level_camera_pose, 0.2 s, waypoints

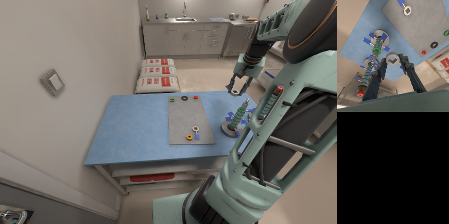R 350 376 538, 11 97 22, -89 0 46, 41. Base. Camera 680, 0 71 71, 100 0 0
R587594385511597522411500546041 B500500500

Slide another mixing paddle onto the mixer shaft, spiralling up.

R599592383511597523411500545031
